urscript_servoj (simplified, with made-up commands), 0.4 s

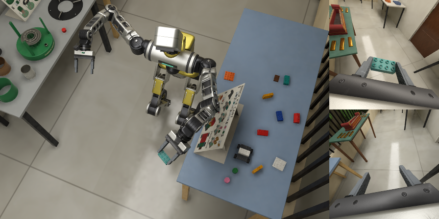R joints 84 124 -58 123 -60 56 -13, 333 -436 310, 79 21 -57, 26 -97 0, 82. L joints 104 23 -39 44 -114 84 -13, 671 222 463, 72 -39 -58, -48 -88 0, 62. Torso joints 285. Base. Camera 1043 444 1914, -37 -20 -91, -38 92 -4
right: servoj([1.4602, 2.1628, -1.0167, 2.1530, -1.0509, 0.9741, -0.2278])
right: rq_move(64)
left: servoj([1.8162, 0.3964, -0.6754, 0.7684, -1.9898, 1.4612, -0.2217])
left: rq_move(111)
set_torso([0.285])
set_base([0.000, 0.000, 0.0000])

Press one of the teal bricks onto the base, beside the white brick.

right: servoj([1.4586, 2.1614, -1.0147, 2.1534, -1.0522, 0.9746, -0.2254])
left: servoj([1.8155, 0.3975, -0.6749, 0.7677, -1.9889, 1.4617, -0.2232])
left: rq_move(133)
set_base([-0.019, 0.000, 0.0050])
